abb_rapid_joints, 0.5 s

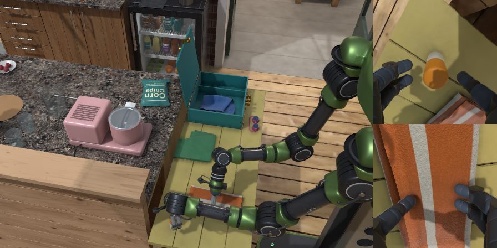R joints -19 8 87 37 -79 111, 498 -7 31, 1 0 -100, -6 -100 0, 53, tips 0 -36 145, 12 35 147, -12 34 146. L joints -1 26 68 35 -73 117, 659 147 68, 1 0 -100, 49 -87 0, 61, tips 0 40 145, 12 -39 147, -12 -39 146. Torso joints 688. Base. Camera 438 921 1472, 14 -68 -72, -98 -20 -1
T_ROB_R: MoveAbsJ [-19.3,8.1,86.8,36.8,-79.3,110.5], vmax, fine, tool0;
T_ROB_R: g_MoveTo 53.2;
T_ROB_R: Set_thumb [0.0,-35.7,145.3];
T_ROB_R: Set_index [11.5,34.7,146.6];
T_ROB_R: Set_middle [-11.5,34.5,146.4];
T_ROB_L: MoveAbsJ [-1.4,25.6,68.3,35.0,-73.4,116.7], vmax, fine, tool0;
T_ROB_L: g_MoveTo 61.4;
T_ROB_L: Set_thumb [0.0,39.8,145.3];
T_ROB_L: Set_index [11.5,-38.9,146.6];
T_ROB_L: Set_middle [-11.5,-38.6,146.3];
Set_torso [687.8];
Set_base [0.0,0.0,0.0];

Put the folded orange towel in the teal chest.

T_ROB_R: g_MoveTo 54.3;
T_ROB_R: Set_thumb [0.0,-36.0,145.3];
T_ROB_R: Set_index [11.5,35.1,146.7];
T_ROB_R: Set_middle [-11.5,34.8,146.5];
T_ROB_L: g_MoveTo 45.5;
T_ROB_L: Set_thumb [0.0,31.1,145.3];
T_ROB_L: Set_index [11.5,-30.4,146.7];
T_ROB_L: Set_middle [-11.5,-30.1,146.4];
Set_base [0.2,0.0,0.0];
